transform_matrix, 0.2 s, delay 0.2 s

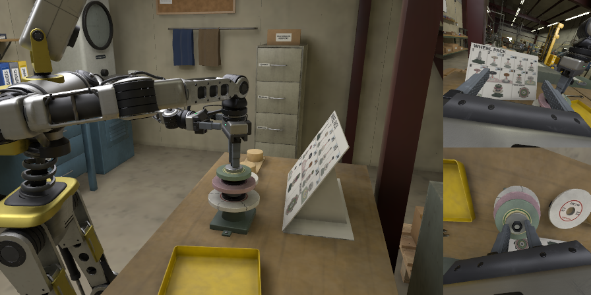R 554 -26 193, 0 0 -100, -20 98 0, 31. L 530 185 251, 91 -41 5, -41 -91 0, 110. Base. Camera 530 -949 544, -1 95 -32, 100 1 -1
right matrix: -0.980 -0.200 0.002 0.554 -0.200 0.980 0.002 -0.026 -0.002 0.002 -1.000 0.193; gripper: 0.031
left matrix: -0.045 -0.407 0.912 0.530 0.017 -0.913 -0.407 0.185 0.999 -0.003 0.048 0.251; gripper: 0.110
base: 0.000 0.000 0.000

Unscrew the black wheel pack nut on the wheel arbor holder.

right matrix: -0.743 0.669 0.001 0.554 0.669 0.743 -0.001 -0.026 -0.002 0.000 -1.000 0.193
